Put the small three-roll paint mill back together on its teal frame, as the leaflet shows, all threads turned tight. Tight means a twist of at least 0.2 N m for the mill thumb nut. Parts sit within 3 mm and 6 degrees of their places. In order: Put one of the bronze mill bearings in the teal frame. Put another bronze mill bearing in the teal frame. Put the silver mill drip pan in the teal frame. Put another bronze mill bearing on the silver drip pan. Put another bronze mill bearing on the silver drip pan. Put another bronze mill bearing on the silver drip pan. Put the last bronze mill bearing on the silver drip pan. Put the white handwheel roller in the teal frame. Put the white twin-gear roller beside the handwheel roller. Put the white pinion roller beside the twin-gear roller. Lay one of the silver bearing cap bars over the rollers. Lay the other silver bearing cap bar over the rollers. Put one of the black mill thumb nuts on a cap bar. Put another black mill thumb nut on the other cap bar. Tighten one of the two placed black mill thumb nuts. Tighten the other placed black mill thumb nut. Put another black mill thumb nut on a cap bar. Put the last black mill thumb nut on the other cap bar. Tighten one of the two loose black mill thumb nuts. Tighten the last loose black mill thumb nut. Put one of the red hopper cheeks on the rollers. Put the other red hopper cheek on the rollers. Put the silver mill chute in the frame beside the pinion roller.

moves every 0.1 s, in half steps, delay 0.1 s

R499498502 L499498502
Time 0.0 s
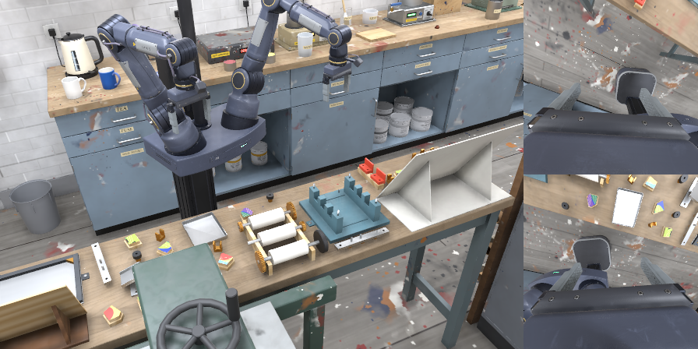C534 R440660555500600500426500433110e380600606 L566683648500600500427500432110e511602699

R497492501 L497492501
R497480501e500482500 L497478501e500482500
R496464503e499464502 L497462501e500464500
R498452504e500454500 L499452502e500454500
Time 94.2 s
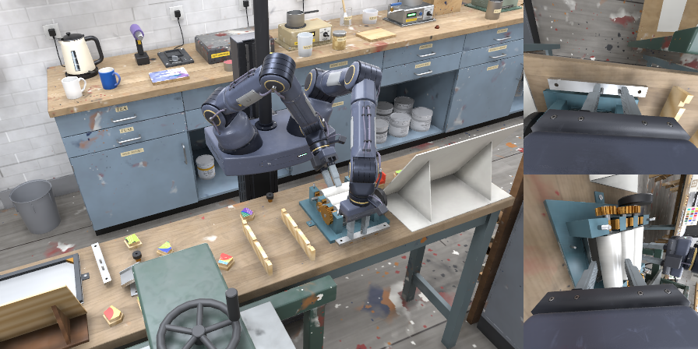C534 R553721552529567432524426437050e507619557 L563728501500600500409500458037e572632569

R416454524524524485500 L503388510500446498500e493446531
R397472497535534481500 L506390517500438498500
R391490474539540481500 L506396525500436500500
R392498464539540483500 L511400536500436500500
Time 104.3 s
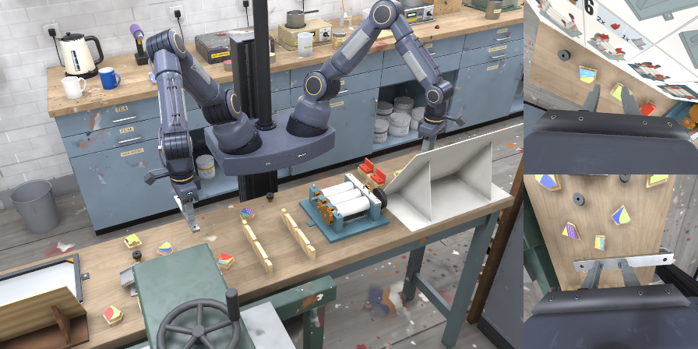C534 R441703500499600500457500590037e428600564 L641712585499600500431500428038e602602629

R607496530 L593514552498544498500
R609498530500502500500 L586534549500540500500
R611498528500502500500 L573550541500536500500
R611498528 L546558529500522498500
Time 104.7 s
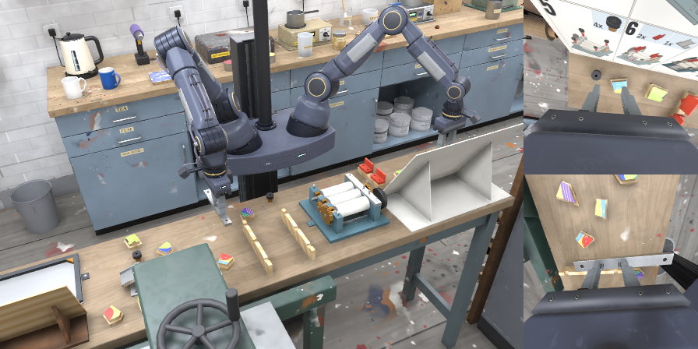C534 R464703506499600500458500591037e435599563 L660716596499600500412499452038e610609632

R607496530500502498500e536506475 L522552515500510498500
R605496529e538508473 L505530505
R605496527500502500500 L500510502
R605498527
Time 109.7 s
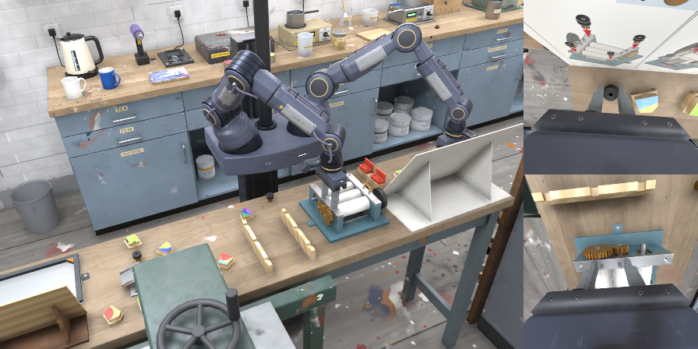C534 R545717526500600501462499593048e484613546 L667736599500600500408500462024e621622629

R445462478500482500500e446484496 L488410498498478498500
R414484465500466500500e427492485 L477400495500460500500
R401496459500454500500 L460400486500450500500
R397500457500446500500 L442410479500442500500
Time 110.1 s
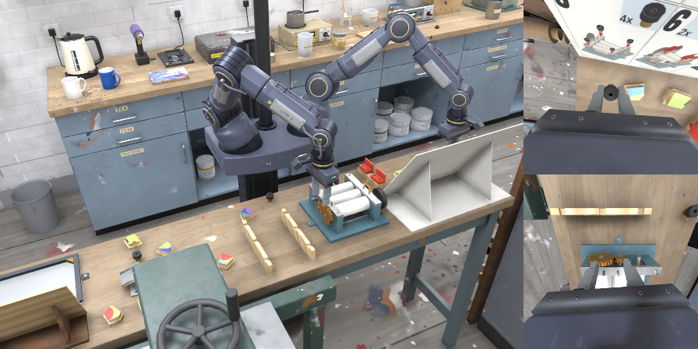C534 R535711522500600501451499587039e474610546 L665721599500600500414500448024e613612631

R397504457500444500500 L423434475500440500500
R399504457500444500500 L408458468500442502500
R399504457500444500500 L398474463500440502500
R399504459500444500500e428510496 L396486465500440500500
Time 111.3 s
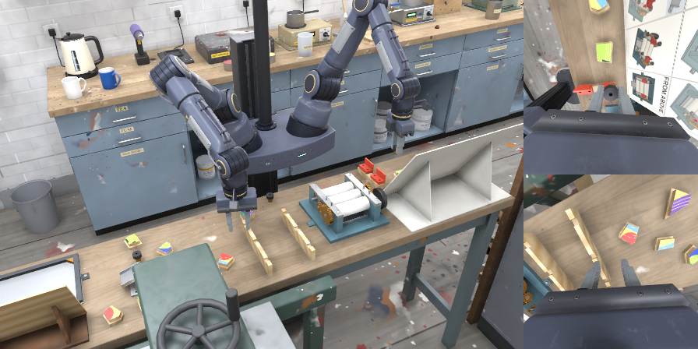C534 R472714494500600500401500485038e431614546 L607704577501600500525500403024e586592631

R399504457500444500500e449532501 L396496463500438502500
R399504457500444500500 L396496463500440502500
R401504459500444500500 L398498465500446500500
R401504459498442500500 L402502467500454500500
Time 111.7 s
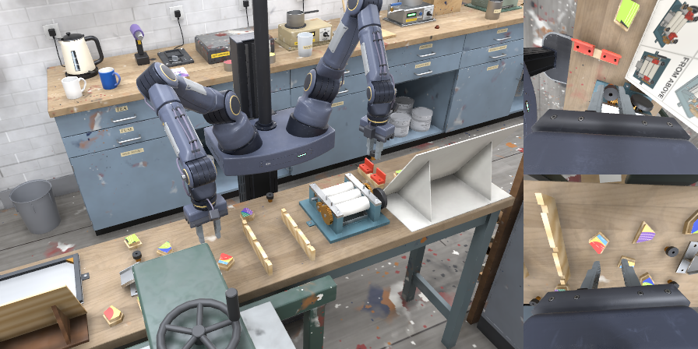C534 R451715485500600500415500447038e420620547 L585703569500600500563500423024e580591626

R401508459498442502500 L419512474500470500500
R403510460498444502500 L444516482
R407520460500450500500 L473512492
R412530463500458500500e472562484 L492504499
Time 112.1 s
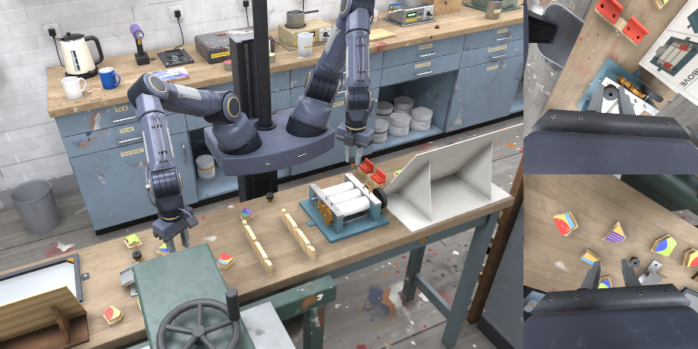C534 R431717476500600500443500418038e413628546 L568705563501600501579500439024e574591617

R441538475500474502500
R468540487498488502500
R488526496
hold
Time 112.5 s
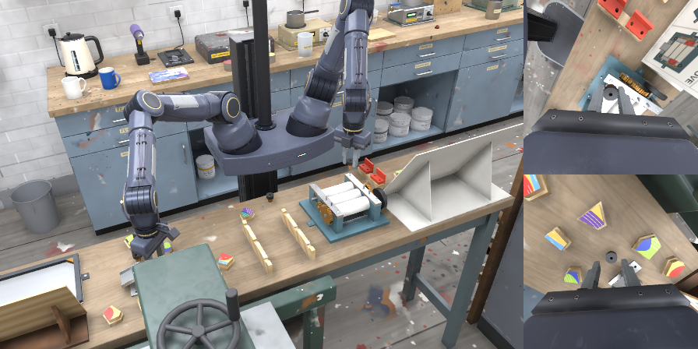C534 R417725470500600500461500408038e409638543 L567706562500600500579500439024e573591616

R502498502
hold
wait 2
R504496503
R506496503 L504500503
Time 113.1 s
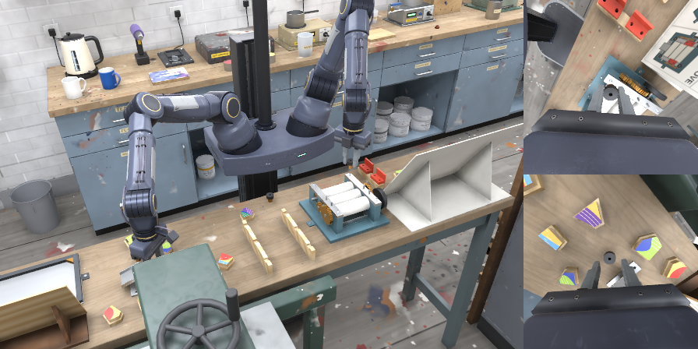C534 R416726469500600500461500408038e409639543 L567706562500600500579500439024e573591616

hold
hold
hold
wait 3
R501512504 L501518504498498502500
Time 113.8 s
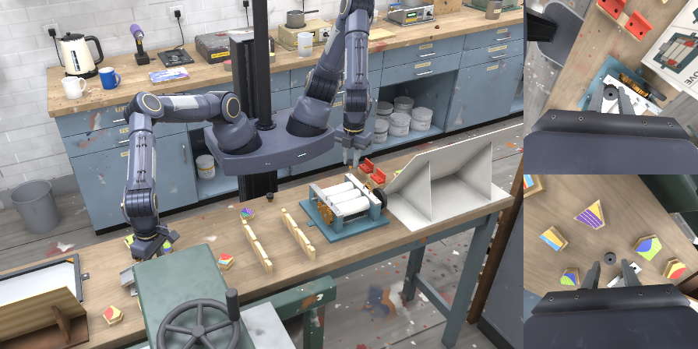C534 R417726469500600500461500408038e409639543 L567706562500600500579500439024e574591616

R499528504 L499534504
R499538504 L499534504
R500534502 L502522502
R501528504 L502514502
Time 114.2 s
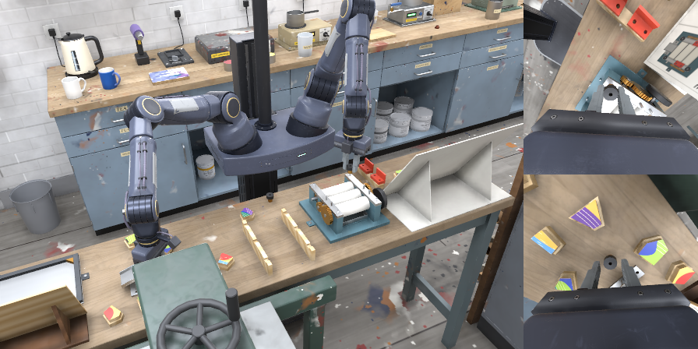C534 R417732470500600500461500408038e409641542 L567712562500600500579500439024e573592612

R502520502 L502508502
hold
L502502502
R502498502
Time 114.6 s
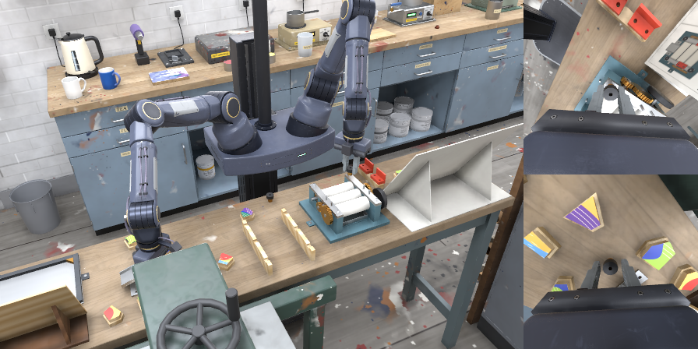C534 R417736470500600500461500408038e409644541 L567713562500600500579500439024e573593611

hold
R502498502500500500462
hold
hold
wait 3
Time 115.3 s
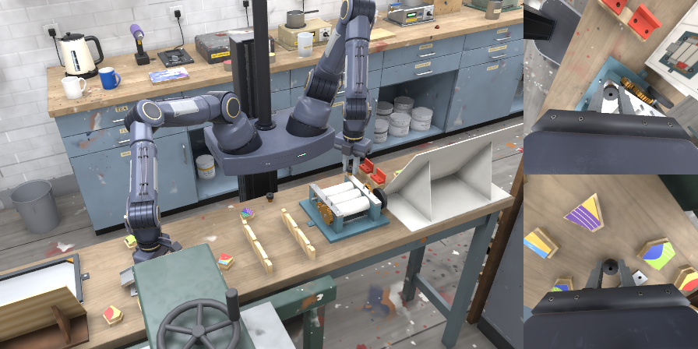C534 R417736470500600500461500408026e409644541 L567713562500600500579500439024e573593611

hold
hold
R502470502
R503440505500496500500
R509412505500482500500
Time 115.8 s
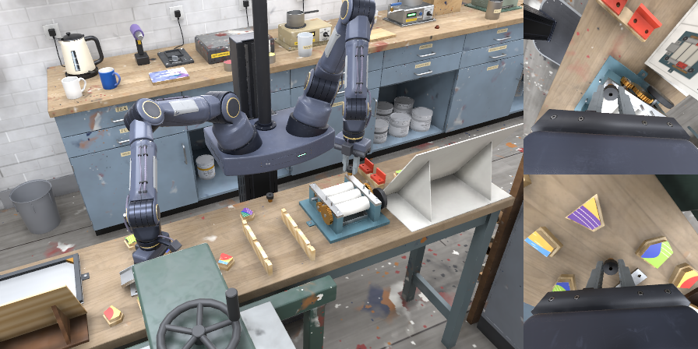C534 R417733470500600500462500408026e409643541 L567713562500600500579500439024e573593611

R519402509500470500500e501456520
R538402514500462500500
R558410521500456500500
R579434528500454500500
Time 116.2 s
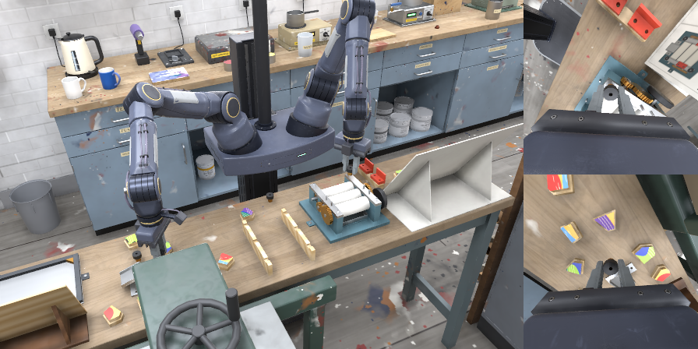C534 R423713472500600499483499401026e410633545 L567713562500600500579500439024e573593611

R592456532500454500500
R602476535502454500500
R604488535502454500500e519488495
R606494536500454500500e520494491
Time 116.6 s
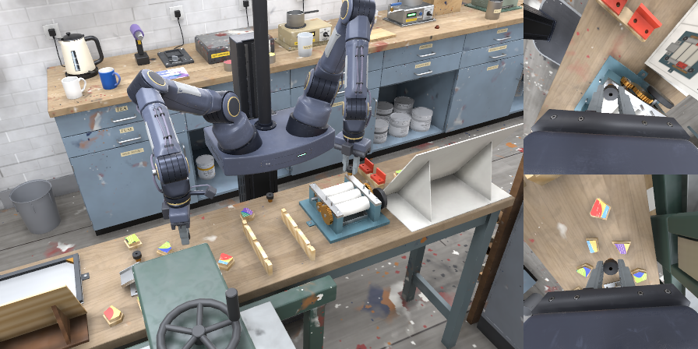C534 R442705478500600500517500401026e414624548 L567713562500600500579500439024e573593611

R604496535500454500500e522496489
R608496536500452498500
R606496536500454498500
R606496536500454500500
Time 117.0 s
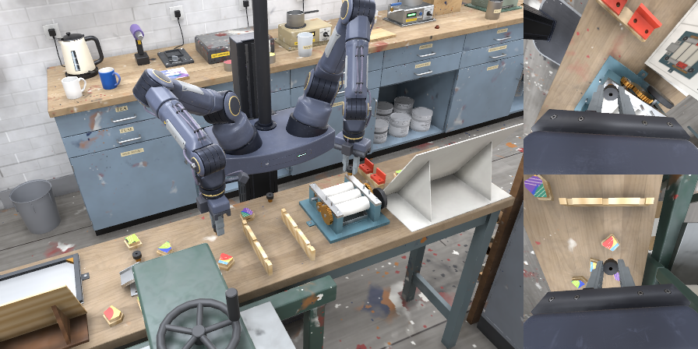C534 R464705485500600500549500413026e418623546 L567713562500600500579500439024e573593611

R606494538500454500500
R608494538500454500500e541510472
R604494535500454500500e543514470
R602496535500456500500e549516469
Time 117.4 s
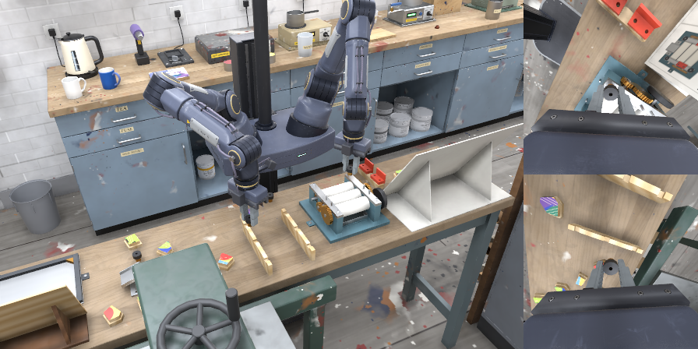C534 R486704492500600500575500434026e427623541 L567713562500600500579500439024e573593611

R606496538500454498500
R606496538500454498500
R606496536500454500500
R606496536500454500500
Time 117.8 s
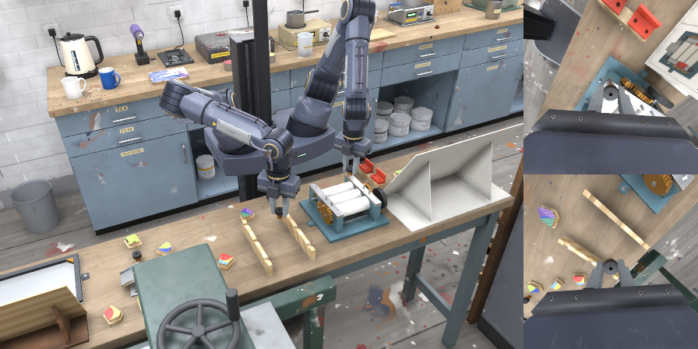C534 R507704499500600500593500462026e438626534 L567713562500600500579500439024e573593611

R606496536498454500500e574524474
R606496536498454498500
R604496535500456498500
R602500535500458500500
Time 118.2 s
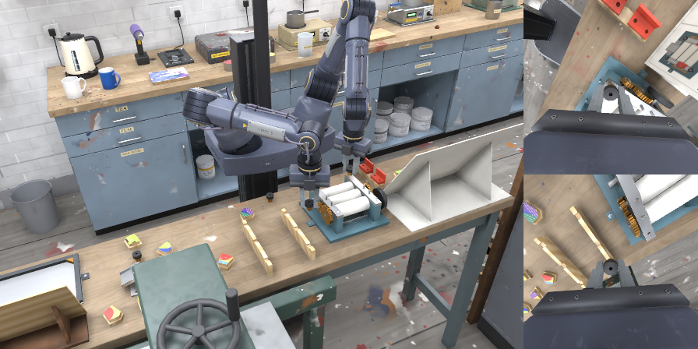C534 R530703506500600500600500495026e454631529 L567713562500600500579500439024e573593611

R596504534500466500500
R577512527498480500500e569526498
R554516520498492498500
R529512512
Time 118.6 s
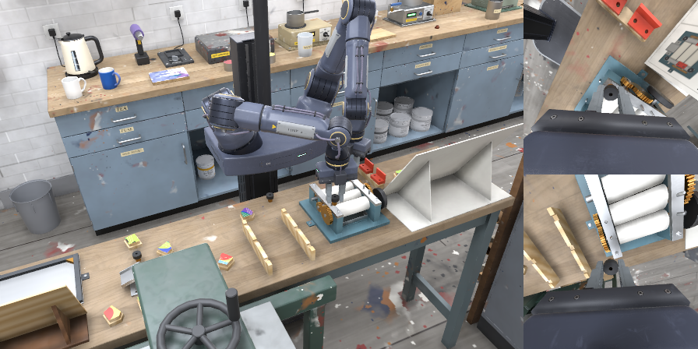C534 R548705512500600500599500516026e471635528 L567713562500600500579500439024e573593611

R510502503500500500500
hold
hold
hold
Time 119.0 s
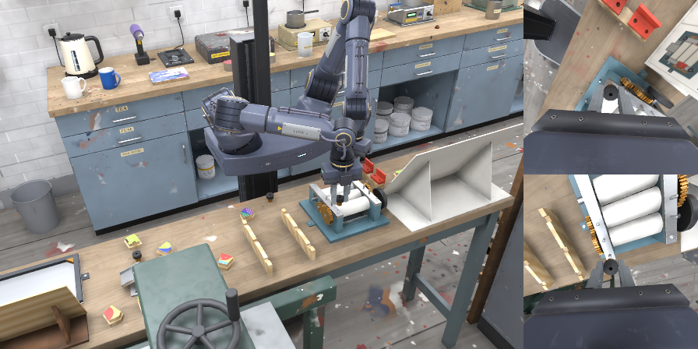C534 R550706513500600500599500516026e474637528 L567713562500600499579500439024e573593611

hold
R498500502
R496500501
hold
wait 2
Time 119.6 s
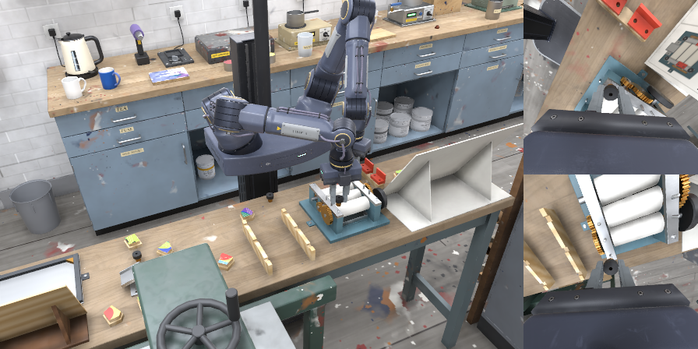C534 R550706513500600500599500516026e474637528 L567713562500600499579500439024e573593611

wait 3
R500514502
R500530502
R500532502
R500522502
R500514502
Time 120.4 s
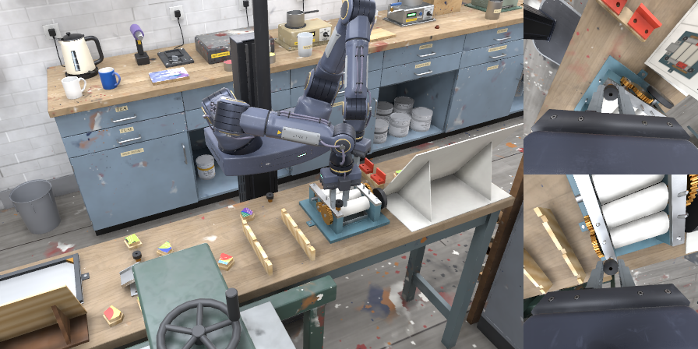C534 R550711513500600500599500516026e474639528 L567713562500600500579500439024e573593611

R500510502
hold
hold
R500502502500544500500 L502502502500544500500
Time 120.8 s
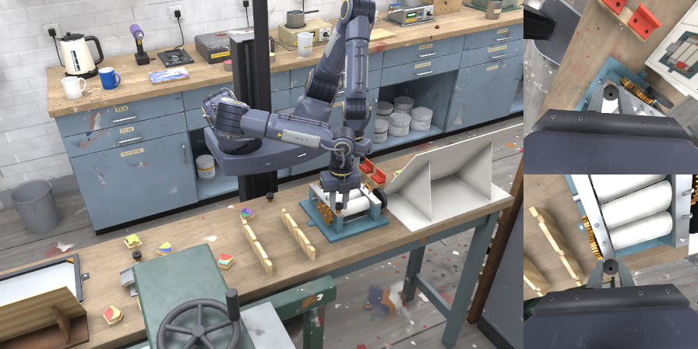C534 R550713513500600500599500516026e474640527 L567713562500600499579500439024e573593611

R500502502500588500500e508492503 L502502502500588500500
R500502502500608500500 L502502502500608500500
R500502502500610500500 L502502502500612500500
R500502502500612500500e509484509 L502502502500612500500
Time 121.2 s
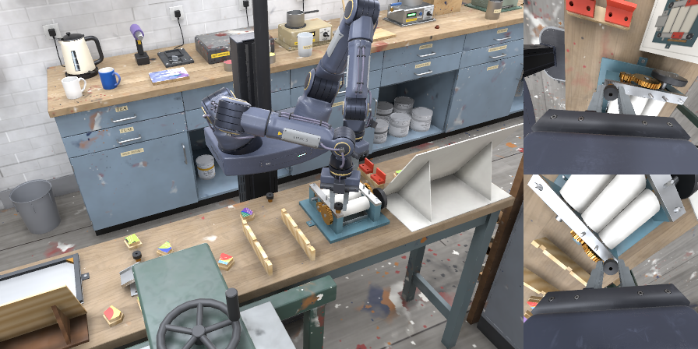C534 R550713513500600500594500467026e475637528 L567713562500600500541500409024e577594611

R500502502500614500500 L502502502500612498500
R500502502500610500500 L502502502500610498500
R500502502500612500500e509484509 L502502502500612500500e535514499
R500500502500612500500 L502502502500612500500
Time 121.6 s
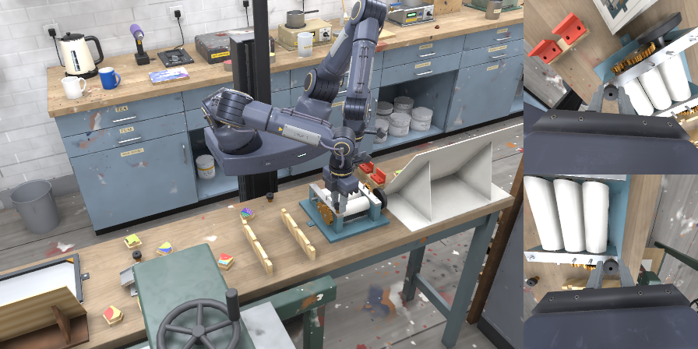C534 R550713513500600500542500409026e477633531 L567713562500600500463500407024e583596612

R500500502500614500500 L501502504500614500500
R500500502500610500500 L501502504500612500500
R500500502500612500500e512486512 L501502504500612500500
R500500502500612500500 L501502504500614500500
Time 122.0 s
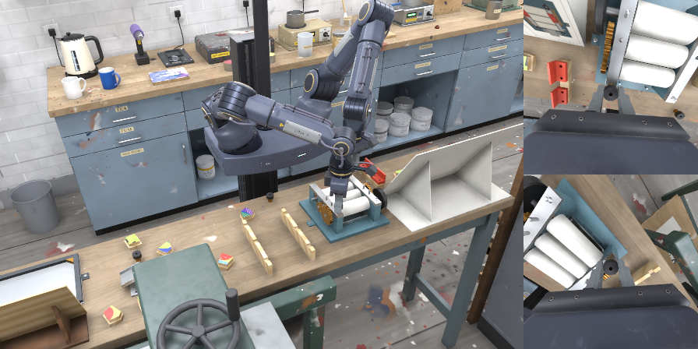C534 R550713513500600500465500406026e479629533 L567714562500600500408500461024e589599613

R500500502500612500500 L502502502500612500500
R500500502500612500500 L502502502500612500500e531518498
R500500502500612500500 L502502502500612500500
R500500502500610500500e514488512 L502502502500612500500
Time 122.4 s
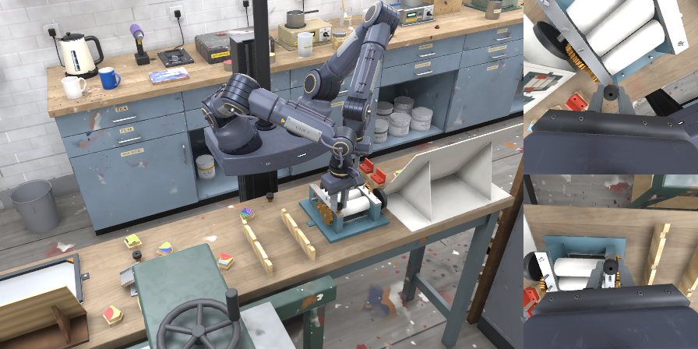C534 R550713513500600500408500460026e481625536 L567714562500600500408500539024e594602613

R500500502500610500500 L502502502500612500500
R500500502500608500500 L502500502500610500500
R500500502500610500500 L502500502500612500500
R500500502500610500500e516488514 L502500502500612500500e532526501
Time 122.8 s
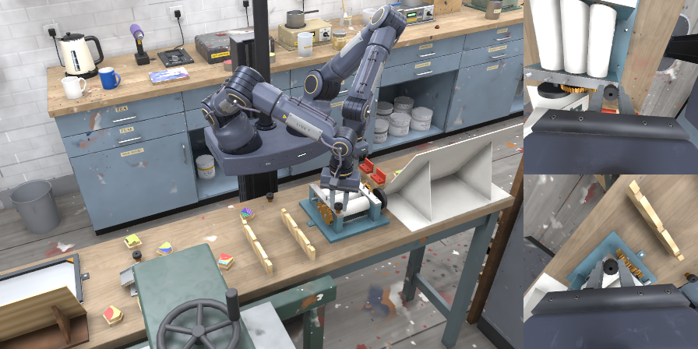C534 R550713513500600500407500538026e484621540 L567714562500600500463500593024e599605614

R500500502500612500500 L502500502500614500500
R500500502500612500500 L502500502500612500500
R500500502500610500500 L502500502500612500500
R500500502500610500500 L502500502500612500500
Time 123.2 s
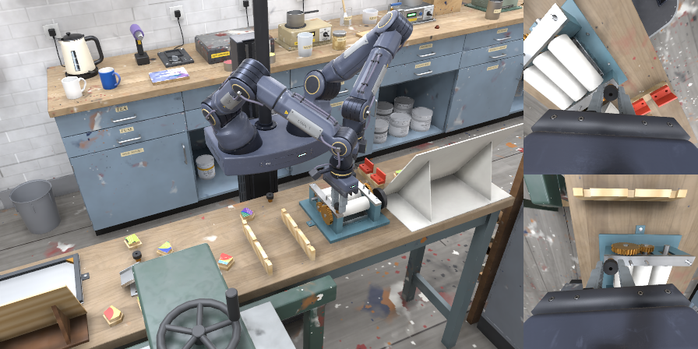C534 R550713513500600500462500593026e488618544 L567714562500600500541500591024e605610614

R500500502500604500500 L502500502500606500500
R500500502500568500500 L502500502500568500500
hold
R500500502500504500500 L502500502500504500500
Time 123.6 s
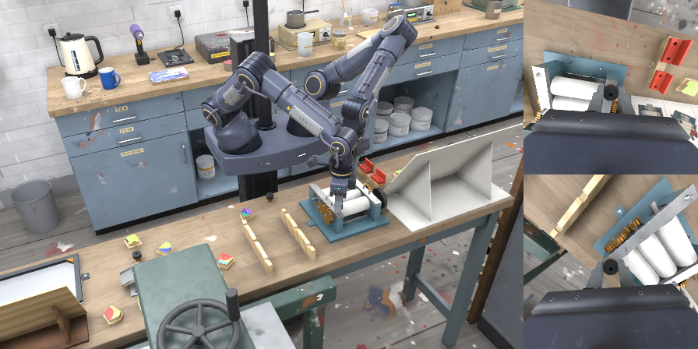C534 R550713513500600500529500596026e492615549 L567714562500600500589500545024e609614614

hold
hold
R500500502500500500510 L502500502500500500511
R500500502500500500509
hold
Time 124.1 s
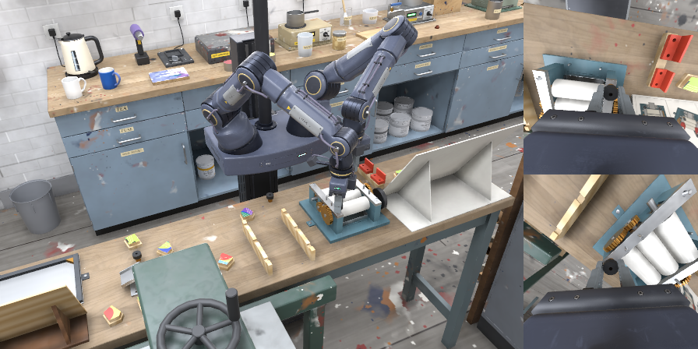C534 R550713513500600500531500595026e492615549 L567714562500600500590500543024e609614614

hold
R498498500500492500500 L498500502500492500500
R498498502500456500500 L498498502500458500500e496496499
R498498502500416500500 L498498502500422500500
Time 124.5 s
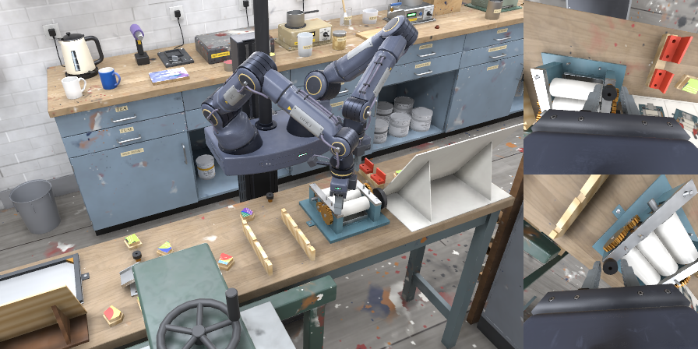C534 R550714513500600500525500597035e492616549 L568714563500600500588500547035e609614614

R496498501500398500500 L498498502500404500500
R496498499500392500500 L498498502500398498500
R498500502500390500500 L498498502500396498500
R500500502500390498500e479520475 L498498500500398500500e480486497
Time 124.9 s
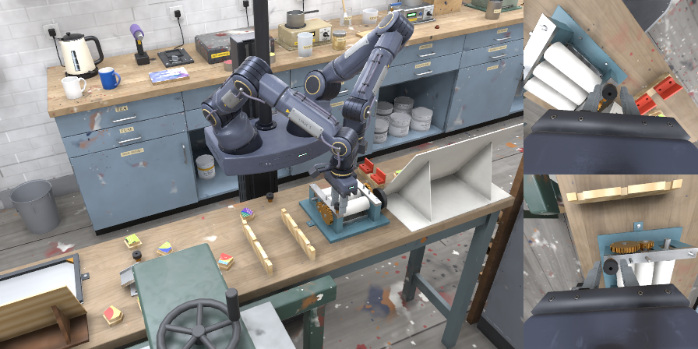C534 R550714513499600500455500589035e489617545 L568714563500600500538499592035e605610614

R498500502500390500500 L498498502500398500500
R496498499500390500500 L498500502500398500500
R498498502500390500500 L498498502500398500500
R498498502500390500500e483522477 L498498502500398500500
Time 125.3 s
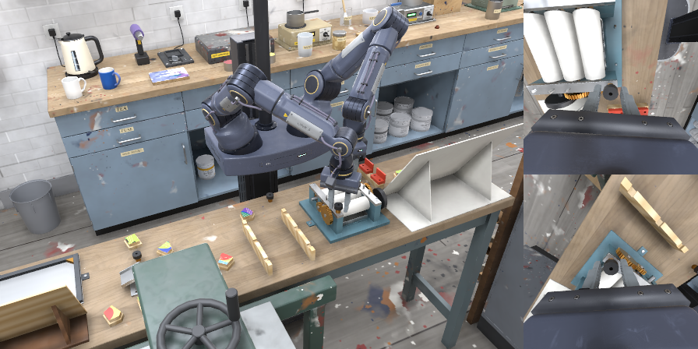C534 R550713513500600500405500531035e485621541 L568714563500600500467500594035e600606614

R500500502500390500500 L498498502500398498500
R500500500500394500500 L498500502500400500500
R498498502500392500500 L500500502500398500500e482490495
R498498502500390500500 L500500502500398500500
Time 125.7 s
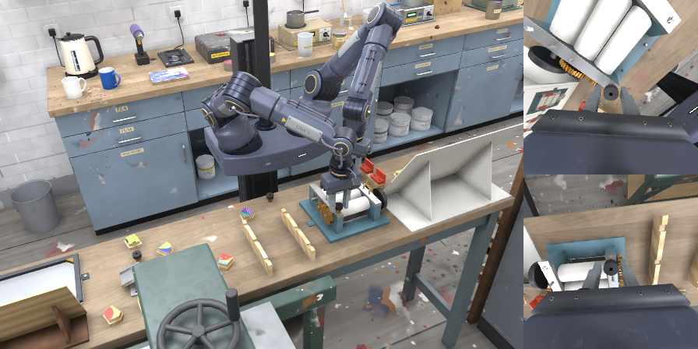C534 R550714513500600500411500454035e482624537 L568714563500600500412500547035e595602613

R498500502500392500500 L498498500500400500500
R498500502500394500500e488524482 L498498502500400500500
R500498502500392500500 L500498502500400500500
R500498502500390500500 L500498502500398500500
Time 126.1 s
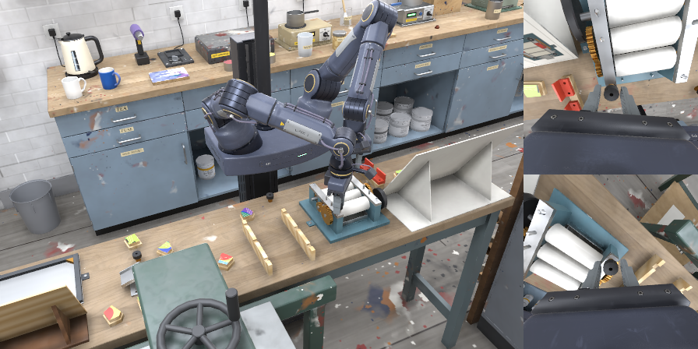C534 R550714513500600500469500405035e479628534 L568714562499600500403500476035e591600613

R500498502500392500500e490526484 L498498502500398500500
R498498502500392500500 L498500502500398498500
R498500502500392500500 L498500502500400498500
R498500502500392500500 L498498502500400500500e482494495
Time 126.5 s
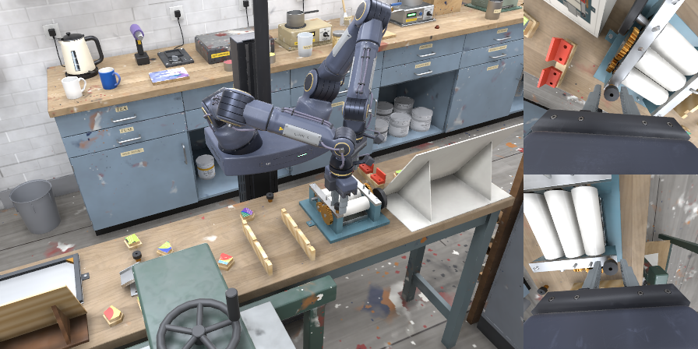C534 R550713513500600500546500411035e477633531 L568714562500600500444500417035e585597612

R500498502500392500500 L500498502500400500500
R500498502500392500500 L500500502500400500500
R500500502500394498500e494524489 L498500502498400500500
R498500502500394498500 L498498502498400500500
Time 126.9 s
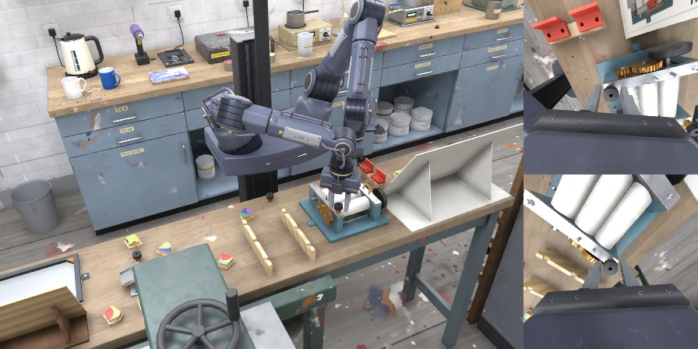C534 R550714513500600500595500470035e476636529 L568714562500600500514500401035e581595611

R498498502498392500500 L500498502500400500500
R500498502498392500500e497520492 L500498502500400500500
R500498502500392500500 L500500502500398500500
R498500500500398500500 L498500502500404500500
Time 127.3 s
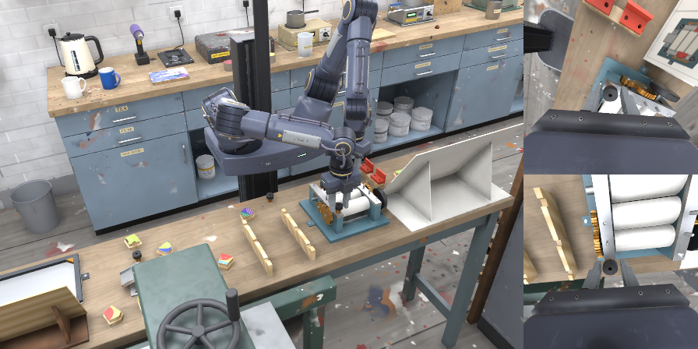C534 R550714513500600500589500545035e474640527 L568714562500600500576500435035e575594611

R498500502500434500500 L498500502500440500500e465496491
hold
hold
L502498502500500498500
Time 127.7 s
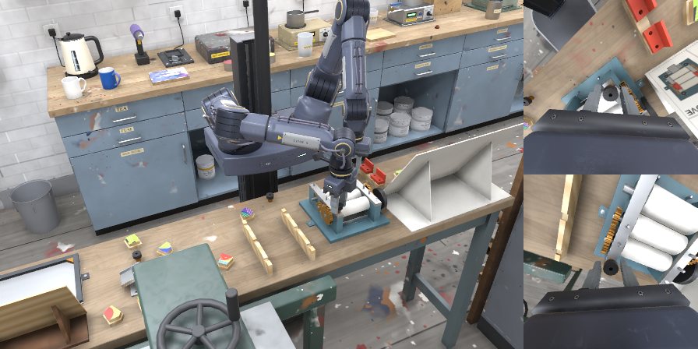C534 R550714513500600500565500576035e474642526 L567714562500600500594500467035e568592610

R500500502500500500465 L500498502500500498465
L498500502500500500500
R500498502 L498500502
hold
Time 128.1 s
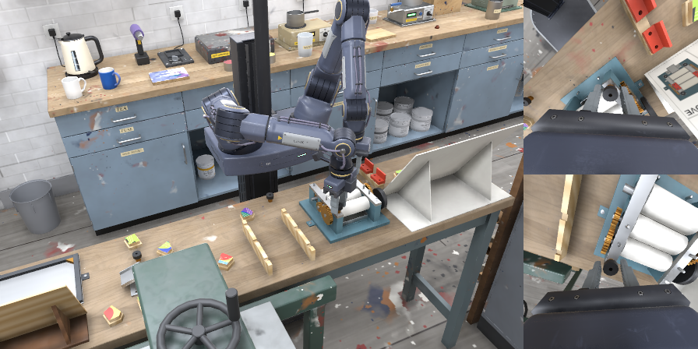C534 R550714513500600500565500576032e474643526 L568714562500600500594500467035e568592609

L500498502
hold
hold
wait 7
R500496502500544500500 L502498502500544500500
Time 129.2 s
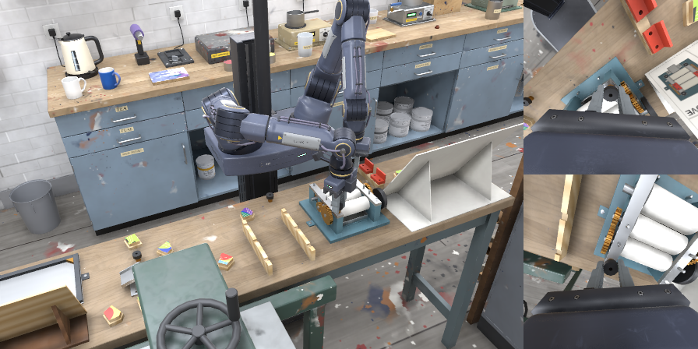C534 R550714513500600500565500576024e474643526 L567714562500600500594500467024e568592609

R500496502500588500500e502494502 L502498502500588500500
R500496502500606500500 L500498502500606500500
R500496502500606500500 L500498502500608500500
R500496502500608500500 L500498502500608500500
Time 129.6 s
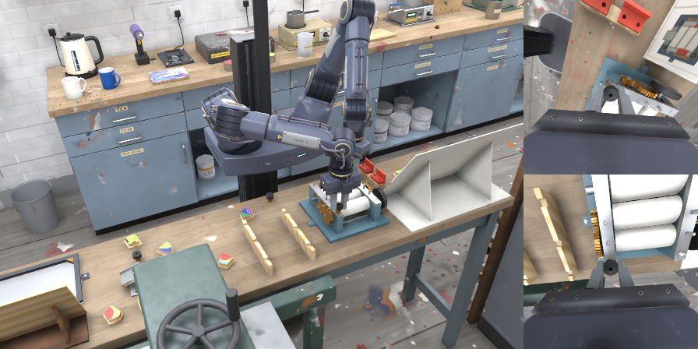C534 R550714513500600500596500527024e474641527 L567714562500600500560500420024e573593610

R500496502500610500500e507484507 L500498502500608500500
R500496502500610500500 L500498502500610500500
R500496502500610500500 L500498502500610500500
R500496502500610500500 L500498502500610500500
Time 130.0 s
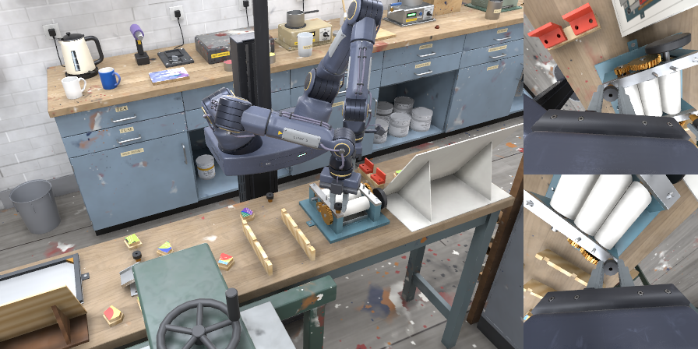C534 R550714513500600500587500451024e475637528 L568714562500600500486500401024e579595611

R500496502500610500500e511484510 L500498502500610500500
R500496502500608500500 L500498502500608500500
R500496502500608500500 L499498504500608500500
R500496502500610500500e513484510 L499498504500608500500
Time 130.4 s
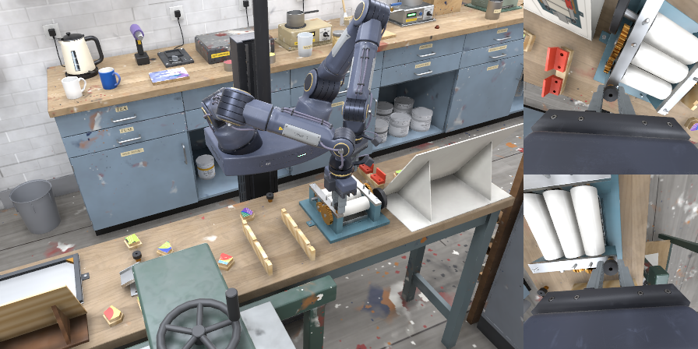C534 R550714513500600500527500404024e477632531 L567714562500600500420500440024e584597612

R500496502500610500500 L501498504500608500500
R500496502500610500500 L501498504500610500500
R500496502500608500500 L501498504500610500500e532518503
R500496502500610500500 L501498504500610500500
